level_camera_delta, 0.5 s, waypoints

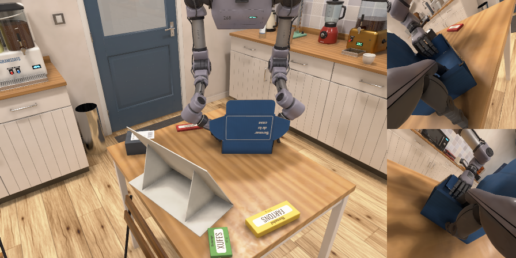R 116 777 1197, 28 96 -1, 96 -28 -5, 11, tips 15 36 122, 22 62 124, 5 62 124, -12 63 121, -32 65 109. L 345 793 1193, -1 100 0, 100 1 -6, 96, tips 15 12 123, 26 -106 124, 5 -106 126, -16 -106 122, -40 -102 103. Base. Camera 810, -2 51 86, 100 4 0

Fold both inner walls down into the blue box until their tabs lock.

R502521500500500502490t503527488i499485495m500494498r500498499l500499500 L502503501500500498500t500500500i500501501m500502500r500501500l500500500 B500500500
